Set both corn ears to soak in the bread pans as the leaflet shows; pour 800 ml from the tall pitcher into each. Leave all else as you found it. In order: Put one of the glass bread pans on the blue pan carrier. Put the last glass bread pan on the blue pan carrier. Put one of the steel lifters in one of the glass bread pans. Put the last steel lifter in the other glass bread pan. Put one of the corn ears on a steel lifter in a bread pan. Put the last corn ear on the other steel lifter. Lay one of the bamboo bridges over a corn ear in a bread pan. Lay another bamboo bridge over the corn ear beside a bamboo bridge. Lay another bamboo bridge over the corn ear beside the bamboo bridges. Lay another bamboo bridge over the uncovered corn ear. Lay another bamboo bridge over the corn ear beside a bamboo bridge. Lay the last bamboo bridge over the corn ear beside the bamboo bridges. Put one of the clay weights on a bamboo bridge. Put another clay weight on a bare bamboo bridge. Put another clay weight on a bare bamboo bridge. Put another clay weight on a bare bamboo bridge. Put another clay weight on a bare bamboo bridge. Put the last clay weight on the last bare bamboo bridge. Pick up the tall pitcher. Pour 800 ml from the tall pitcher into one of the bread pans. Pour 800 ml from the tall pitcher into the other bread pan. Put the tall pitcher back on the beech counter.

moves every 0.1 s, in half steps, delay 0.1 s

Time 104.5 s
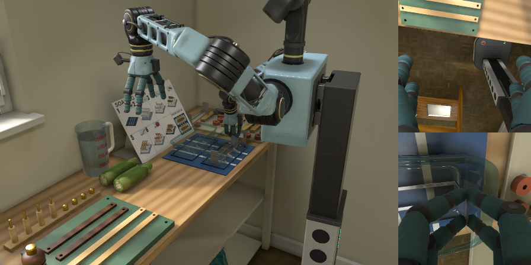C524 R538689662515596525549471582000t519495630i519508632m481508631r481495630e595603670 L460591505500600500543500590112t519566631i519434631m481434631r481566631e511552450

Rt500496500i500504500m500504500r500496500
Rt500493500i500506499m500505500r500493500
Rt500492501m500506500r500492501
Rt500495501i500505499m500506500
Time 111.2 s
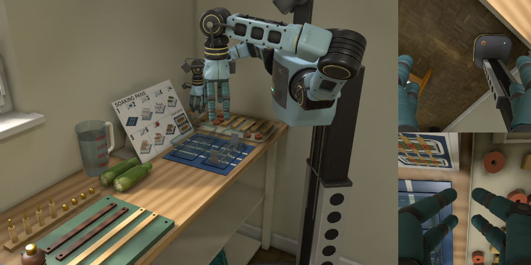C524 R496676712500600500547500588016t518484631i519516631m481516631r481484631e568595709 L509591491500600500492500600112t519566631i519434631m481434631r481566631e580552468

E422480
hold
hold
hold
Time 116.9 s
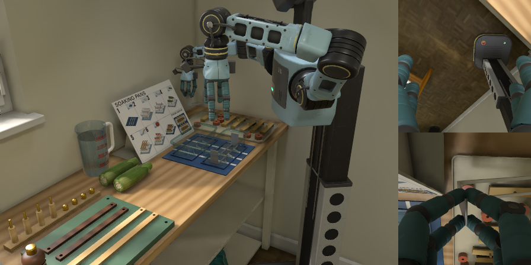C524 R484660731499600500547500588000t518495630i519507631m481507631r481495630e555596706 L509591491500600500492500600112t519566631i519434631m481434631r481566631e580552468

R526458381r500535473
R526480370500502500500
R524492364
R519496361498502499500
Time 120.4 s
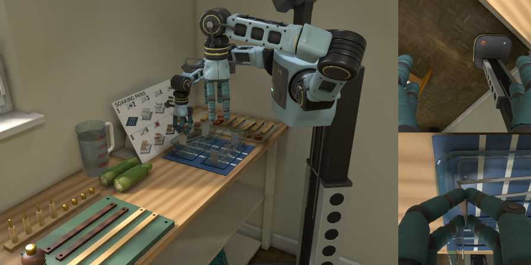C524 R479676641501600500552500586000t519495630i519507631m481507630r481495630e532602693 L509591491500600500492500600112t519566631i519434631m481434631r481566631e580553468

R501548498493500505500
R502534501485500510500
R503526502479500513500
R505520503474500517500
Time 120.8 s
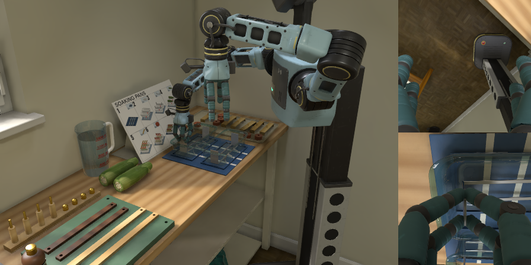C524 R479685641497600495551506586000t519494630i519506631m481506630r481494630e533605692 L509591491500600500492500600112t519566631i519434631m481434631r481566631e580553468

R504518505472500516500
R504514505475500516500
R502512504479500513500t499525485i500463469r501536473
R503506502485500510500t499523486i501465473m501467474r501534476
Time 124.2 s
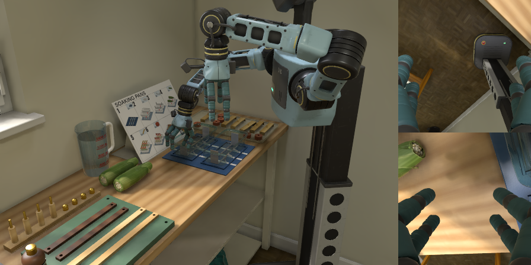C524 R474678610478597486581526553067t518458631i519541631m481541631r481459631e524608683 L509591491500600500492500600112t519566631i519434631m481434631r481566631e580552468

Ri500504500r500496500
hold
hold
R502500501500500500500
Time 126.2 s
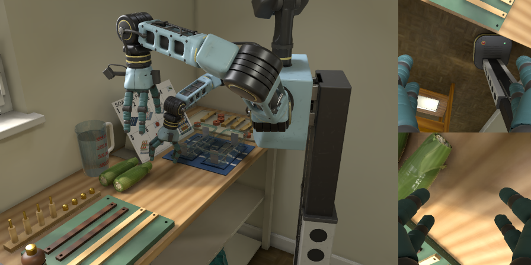C524 R459682593474597495594526520078t518453631i519547631m481546631r481453631e526611648 L458591473500600500522500598112t519566631i519434631m481434631r481566631e520552431

B530555452
B527551455
B524546460
B521540465
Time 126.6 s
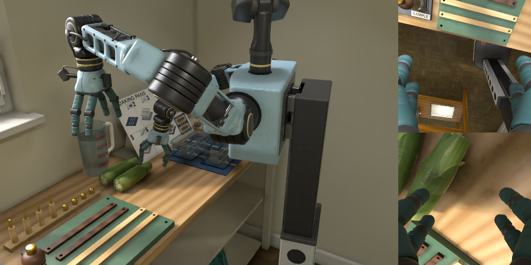C524 R450682589474597499596526506078t518453631i519547631m481546631r481453631e524611634 L432591470500600500536500593112t519566631i519434631m481434631r481566631e486552419

B517534471
B513526478
B509517485
B504508492
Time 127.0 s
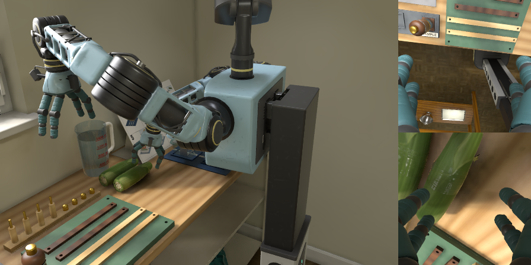C524 R444682586474597501597526497078t518453631i519547631m481546631r481453631e523611625 L415591470500600500545500589112t519566631i519434631m481434631r481566631e465552414

hold
hold
hold
hold
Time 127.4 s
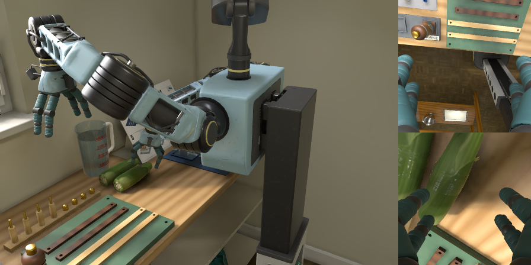C524 R444682587474596502596526496078t518453631i519547631m481546631r481453631e523611624 L414591471500600500546500589112t519566631i519434631m481434631r481566631e462552414

hold
hold
hold
hold
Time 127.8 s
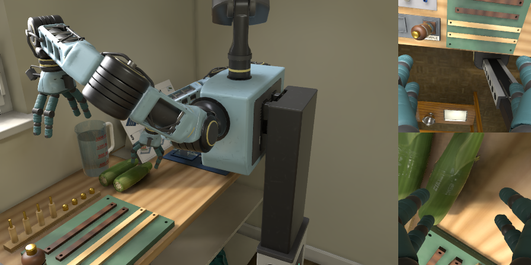C524 R443682587474597502596526496078t518453631i519547631m481546631r481453631e522611624 L413591471500600500546500589112t519566631i519434631m481434631r481566631e462552414

hold
hold
hold
hold
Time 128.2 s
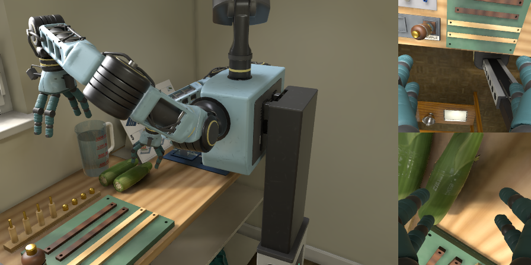C524 R443682587474597502596526496078t518453631i519547631m481546631r481453631e522611624 L413591471500600500546500589112t519566631i519434631m481434631r481566631e462552414

E510504
E535513
E567525
E591535
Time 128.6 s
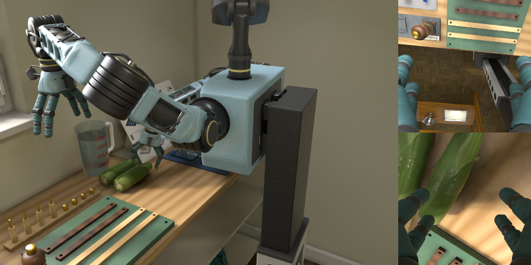C524 R443682587474597502596526496078t518453631i519547631m481546631r481453631e522611623 L413591471500600500546500589112t519566631i519434631m481434631r481566631e462552414

E597538
E582532
E552520
hold
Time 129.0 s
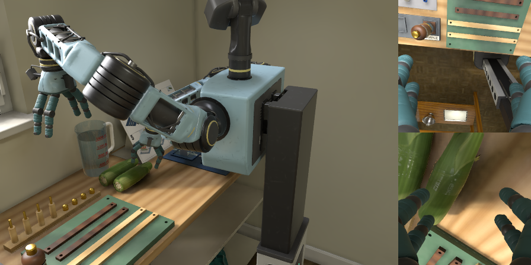C524 R443682587474597502596526496078t518453631i519547631m481546631r481453631e522611624 L413591471500600500546500589112t519566631i519434631m481434631r481566631e462552414

hold
hold
hold
hold
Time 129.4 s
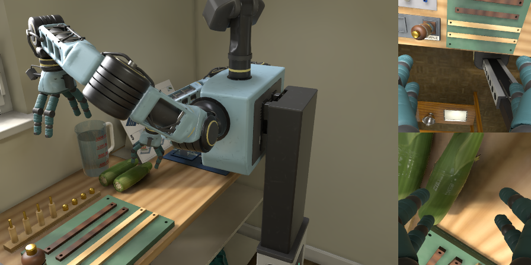C524 R443682587474597502596526496078t518453631i519547631m481546631r481453631e522611624 L413591471500600500546500589112t519566631i519434631m481434631r481566631e462552414

hold
R496500498500508500500
R489502494500516500500
R481504490501528503500
R473506486501536503500
R471508482501542503500
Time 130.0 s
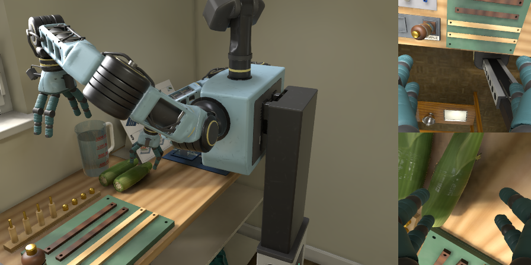C524 R442682586474596504596526488078t518453631i519547631m481546631r481453631e520612622 L413591471500600500546500589112t519566631i519434631m481434631r481566631e462552414

R468508483502544505500
R468510483502544505500
R470508484502544505500
R473506486502538505500
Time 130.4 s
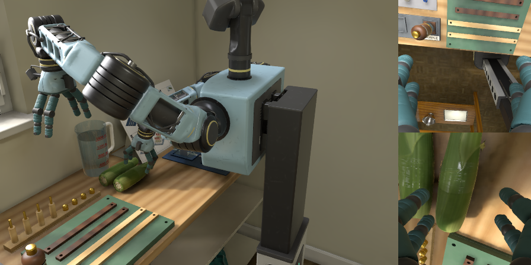C524 R436684583474596511589528465078t518453631i519547631m481546631r481453631e514615618 L413591471500600500546500589112t519566631i519434631m481434631r481566631e462552414

R481504490502528505500
R489502494501518503500
hold
hold
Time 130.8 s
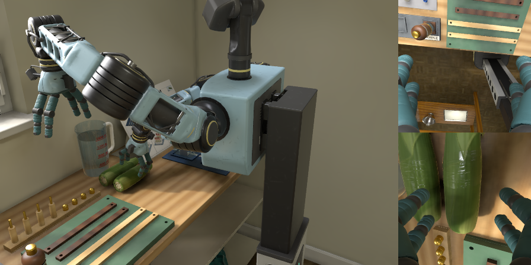C524 R432685582474595516581531450078t518453631i519547631m481546631r481453631e509617614 L413591471500600500546500589112t519566631i519434631m481434631r481566631e462552414

hold
hold
hold
R498516504t500501500i500498500m500499500r500501500
R494532506499498502500i500499500m500500499
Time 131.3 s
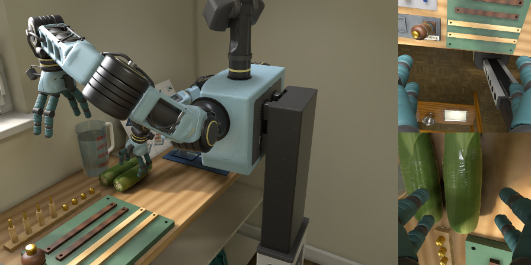C524 R432685582474595517580531448078t518453631i519547631m481546631r481453631e509617613 L413591471500600500546500589112t519566631i519434631m481434631r481566631e462552414

R493544510
R492546511
R491546509
R492540507m500500501
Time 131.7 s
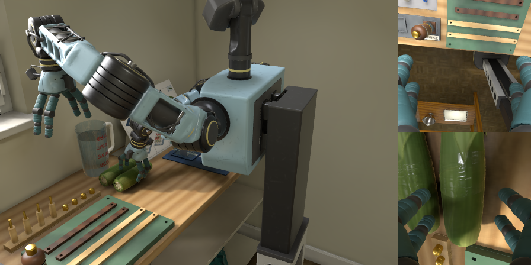C524 R430692583474595516580531449076t518454631i519546631m481546631r481454631e508619612 L413591471500600500546500589112t519566631i519434631m481434631r481566631e462552414

R495528504
hold
R502504501
Rt500506500i500494500m500495500r500505500
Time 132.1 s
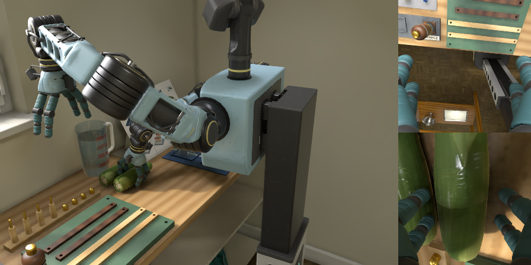C524 R429697584474595516580531449076t518454631i519546631m481546631r481454631e508622610 L413591471500600500546500589112t519566631i519434631m481434631r481566631e462552414

Rt500512500i500488500m500489500r500511500
Rt500512500i500488500r500511500
Rt500510500i500489500m500489500r500511500
Rt500503500i500495500m500496500r500505500
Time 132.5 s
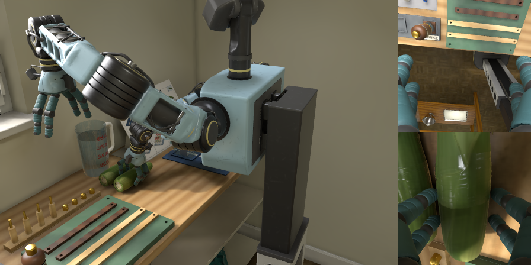C524 R429697584474595516580531449057t518464631i519537631m481537632r481463631e508622610 L413591471500600500546500589112t519566631i519434631m481434631r481566631e462552414

Rt500511498i500482497m500484497r500516497
Rt500519496i500469492m500471493r500529493
Rt500521495i500466490m500468491r500532491
hold
hold
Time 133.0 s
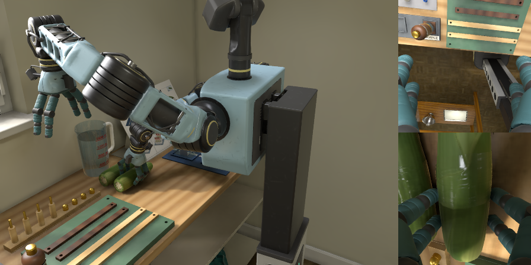C524 R429697584474595516580531449054t518466631i519535631m481535631r481465631e508622610 L413591471500600500546500589112t519566631i519434631m481434631r481566631e462552414

hold
hold
R504500502
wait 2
R508482497
R514462496
R513436493
R514418494
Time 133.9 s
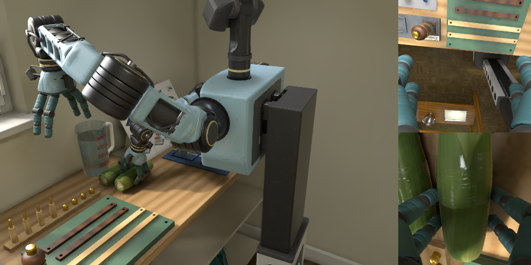C524 R429695583474595516580531449054t518466631i519536631m481535631r481465631e508621611 L413591471500600500546500589112t519566631i519434631m481434631r481566631e462552414

R516398499e507454526
R527388510501500498500
R551400527498500495500
R579422546497500494500
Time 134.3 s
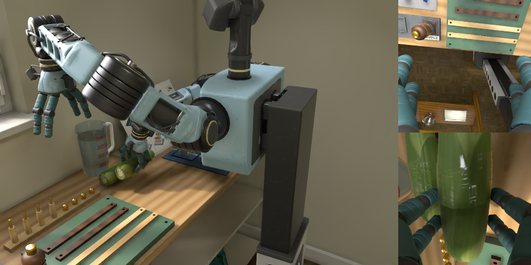C524 R432680583474595516580531449054t518466631i519536631m481535631r481465631e510614615 L413591471500600500546500589112t519566631i519434631m481434631r481566631e462552414

R602450560496500491500
R614472567494500490500
R617486569494498490500
R619494570494498490500
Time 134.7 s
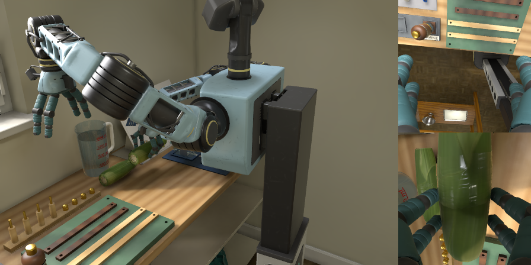C524 R447670592478596514581526448054t518466631i519536631m481535631r481465631e524609625 L413591471500600500546500589112t519566631i519434631m481434631r481566631e462552414

R620496568495498488500
R620498568495500488500
R618496567495500488500
R618496567495500488500
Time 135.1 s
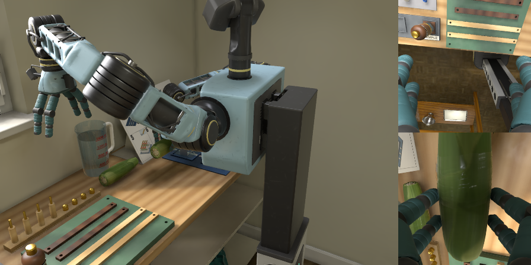C524 R466670603483598510583520449054t518466631i519536631m481535631r481465631e544605630 L413591471500600500546500589112t519566631i519434631m481434631r481566631e462552414

R620496568495500488500
R619496570494498490500
R619498570494498490500
R620498568494500490500
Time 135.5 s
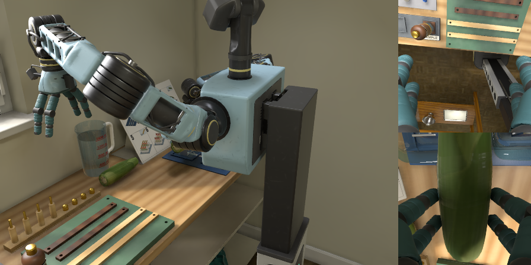C524 R486670615489599507585513448054t518466631i519536631m481535631r481465631e565599629 L413591471500600500546500589112t519566631i519434631m481434631r481566631e462552414

R618496567497500489500
R618496567497500489500e588470458
R617500566495498488500e573472455
R611504563494498490500e566476456
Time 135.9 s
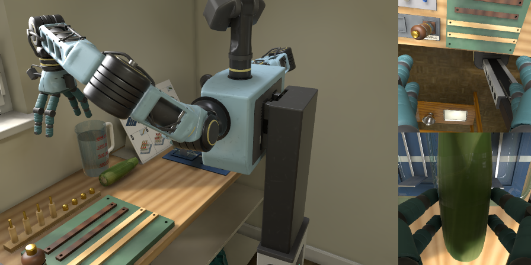C524 R506670626494600503585507449054t518466631i519535631m481535631r481465631e582592623 L413591471500600500546500589112t519566631i519434631m481434631r481566631e462552414

R591514550496500491500
R564522534
R534518518500500496500
R515510506
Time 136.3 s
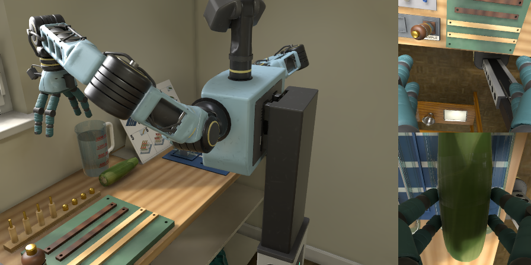C524 R522673636499600500586501449054t518466631i519535631m481535631r481465631e591589617 L413591471500600500546500589112t519566631i519434631m481434631r481566631e462553414

hold
hold
hold
hold
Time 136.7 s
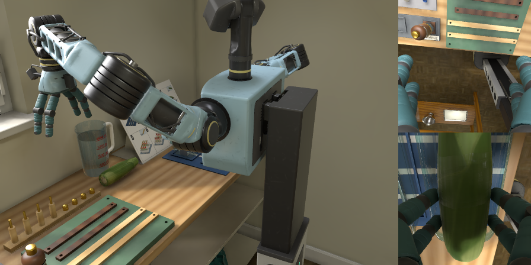C524 R523674637500600500586500449054t518466631i519535631m481535631r481465631e591589617 L413591471500600500546500589112t519566631i519434631m481434631r481566631e462553414

hold
hold
R500494496
hold
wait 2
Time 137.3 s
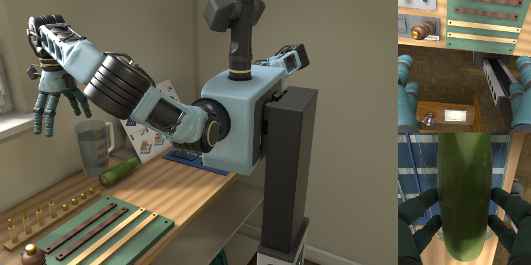C524 R523674636500600500586500449054t518466631i519535631m481535631r481465631e591589617 L413591471500600500546500589112t519566631i519434631m481434631r481566631e462553414

R500516500
R498538504
R499558502
R500564500
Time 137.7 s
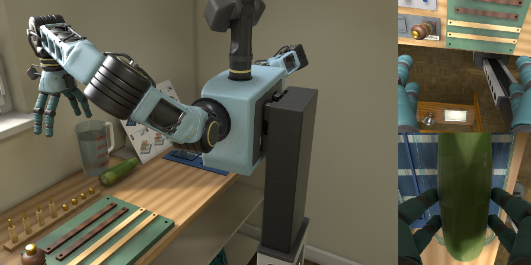C524 R523678637500600500586500449054t518466631i519535631m481535631r481465631e590589618 L413591471500600500546500589112t519566631i519434631m481434631r481566631e462553414

R501564498
R501558498
R502546496
R502534496
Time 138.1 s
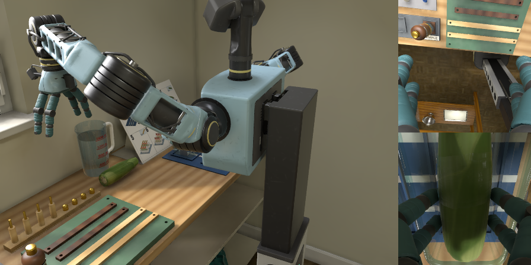C524 R523689637500600500586500449054t518466631i519535631m481535631r481465631e586592621 L413591471500600500546500589112t519566631i519434631m481434631r481566631e462553414

R502520496
hold
hold
hold
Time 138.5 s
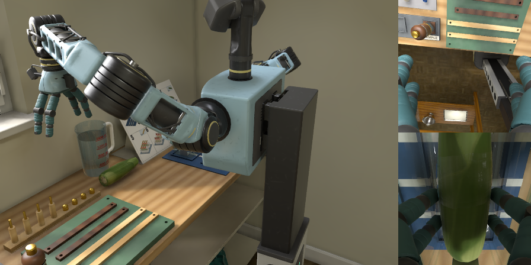C524 R523693637500600500586500449054t518466631i519535631m481535631r481465631e584593622 L413591471500600500546500589112t519566631i519434631m481434631r481566631e462553414

hold
R501498498t500510498i500482497m500484497r500516497
Rt500499500i500499500m500499500r500499500
Rt500498500i500502500m500502500r500498500
Rt500497500i500503500m500503500r500498500
Rt500498500r500498500
hold
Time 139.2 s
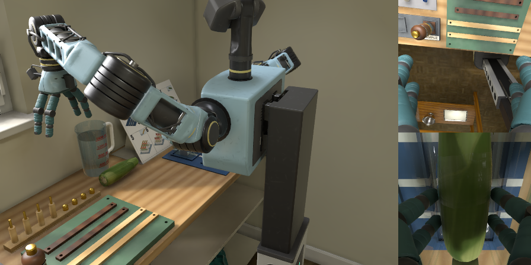C524 R523693637500600500586500449056t518465631i519537631m481536632r481464631e584593622 L413591471500600500546500589112t519566631i519434631m481434631r481566631e462553414

hold
Rt500497499m500503499
R501484498i500503499r500497499
R500460500t500496499m500504499
R493430496i500503499r500497499
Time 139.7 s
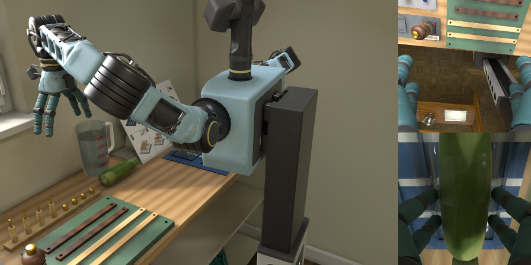C524 R523692637500600500586500449059t518463630i519538631m481538631r481463631e584593622 L413591471500600500546500589112t519566631i519434631m481434631r481566631e462553414

R481408490t500499500i500499500m500500501r500499500
R453408477501500503500t500499501i500500501m500500501
R423430466503500504500t500500501m500499500
R396458457502500505500t500499501i500501500m500501500r500499501
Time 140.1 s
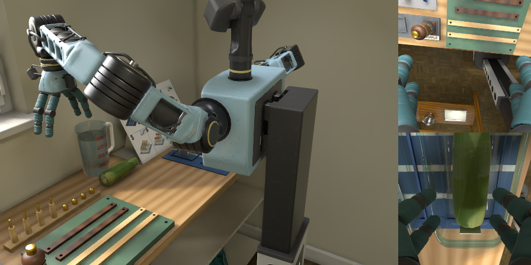C524 R518678635499600501586501449063t518460631i519539631m481540632r481461631e587590620 L413591471500600500546500589112t519566631i519434631m481434631r481566631e462553414

R381480451502500505500r500499500
R376492448503502506500t500498500i500502500m500502500r500498500
R375496445503502506500e395536540
R375498445503502506500t500498500i500502500m500502500r500498500
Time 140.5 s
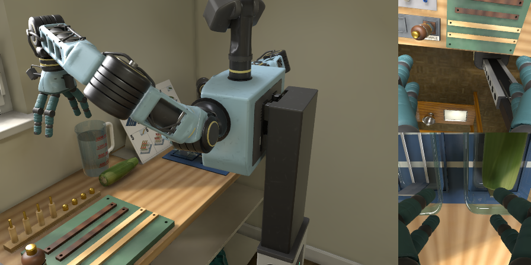C524 R498675627496600503586504449065t518459631i519540631m481541631r481460631e576596626 L413591471500600500546500589112t519566631i519434631m481434631r481566631e462553414

R377496446503502506500
R377498446505502507500t500498500i500502500m500502500r500498500
R377498446504502509500r500498500
R377498446504500509500t500498500i500502500m500502500r500498500
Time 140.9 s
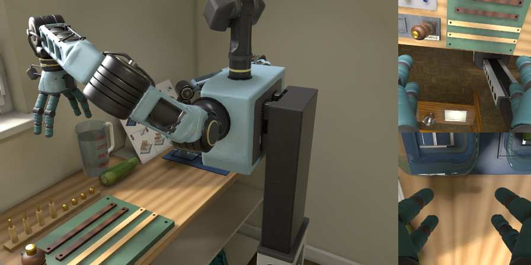C524 R477675619494600505585508448069t518457631i519542631m481542631r481458631e556601631 L413591471500600500546500589112t519566631i519434631m481434631r481566631e462552414

R377498446503500508500r500498500
R377498446503500506500t500498500i500502500m500503500r500498500
R377498446503502506500i500502500r500498500
R377498446504502509500t500498500i500503500r500498500
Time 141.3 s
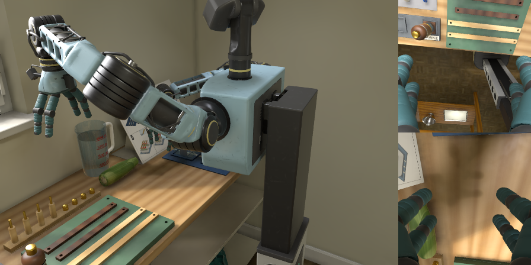C524 R456675610490599507584512448072t518455631i519544631m481544631r481456631e536606629 L413591471500600500546500589112t519566631i519434631m481434631r481566631e462552414

R376498448504502509500r500498500
R376500448504502509500t500498500i500502500m500502500r500498500
R376502448504502509500r500498500
R379510447t500498500i500502500m500503500r500498500
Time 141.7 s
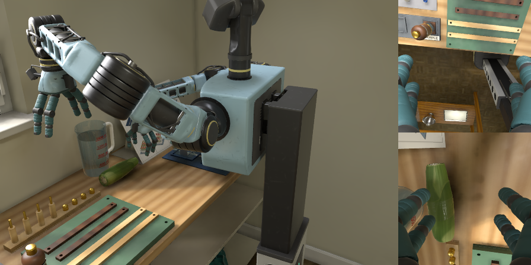C524 R434674601487599509583516447076t518453631i519546631m481546631r481454631e516609621 L413591471500600500546500589112t519566631i519434631m481434631r481566631e462552414

R384522450504500509500r500498500
R406538459
R442554476
R475552491
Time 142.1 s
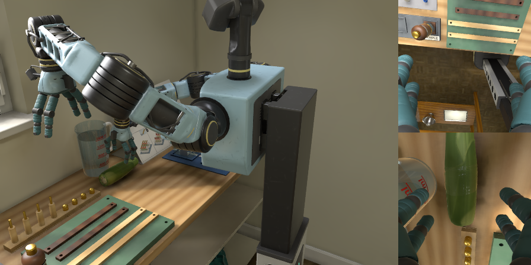C524 R415679593484598511582519447079t518452631i519547631m481548632r481452631e499611607 L413591471500600500546500589112t519566631i519434631m481434631r481566631e462552414

R497534501
hold
hold
R504502502
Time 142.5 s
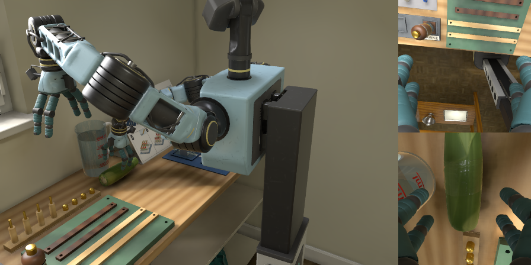C524 R414684593483598511582520447079t518452631i519548631m481548632r481452631e497614602 L413591471500600500546500589112t519566631i519434631m481434631r481566631e462552414

hold
hold
R501516503
R501532507
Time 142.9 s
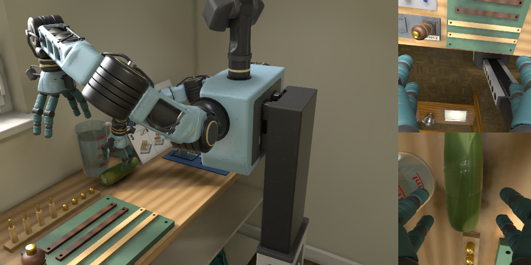C524 R413685593483598511582521447079t518452631i519548631m481548632r481452631e497614602 L413591471500600500546500589112t519566631i519434631m481434631r481566631e462552414

R497546510
R495548509
R494548506502502501500
R495542504
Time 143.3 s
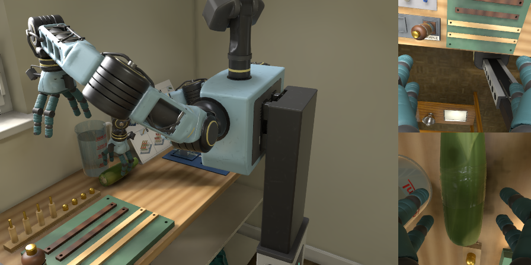C524 R412692594483598511582520447079t518452631i519548631m481548632r481452631e496617599 L413591471500600500546500589112t519566631i519434631m481434631r481566631e462552414

R498528504
hold
R504504502
Rt500506500i500495500m500495500r500506500
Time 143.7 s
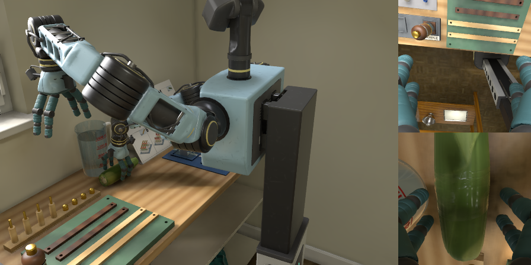C524 R412697594483598512582521446079t518452631i519548631m481548632r481452631e494619595 L413591471500600500546500589112t519566631i519434631m481434631r481566631e462552414

Rt500512500i500489500m500489500r500512500
Rt500512500i500489500r500512500
Rt500512500i500489500m500489500r500512500
Rt500499500i500490500m500490500r500505500
